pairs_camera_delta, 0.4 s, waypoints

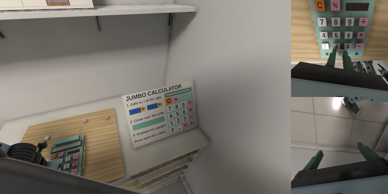R 332 845 543, 0 75 66, -64 -51 58, 110. L -381 344 490, 1 75 66, 100 -6 5, 21. Base. Head 12 41. Camera 1439, 0 -75 -66

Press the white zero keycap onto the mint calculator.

R: position x=+0 y=+0 z=+0 | L: position x=-35 y=+23 z=-21 rotation rx=-0.1 ry=-9.9 rz=-8.5 grip=-21 | base forward=+0 left=+0 turn_left=+0.0
